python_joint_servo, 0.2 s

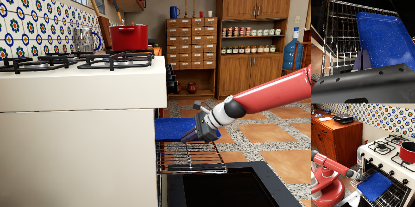R joints -46 -38 -113 108 16 26 75, 260 -523 607, 72 -28 -64, 0 -92 40, 2. Torso joints 164. Camera 332 224 968, 4 -96 -28, -100 -3 -4
arm.servo_j([-0.801, -0.670, -1.966, 1.890, 0.284, 0.458, 1.311])
arm.gripper.move(0.002)
torso.move(0.164)

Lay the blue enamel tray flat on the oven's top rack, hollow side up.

arm.servo_j([-0.939, -0.709, -2.031, 1.862, 0.273, 0.375, 1.337])
arm.gripper.move(0.000)
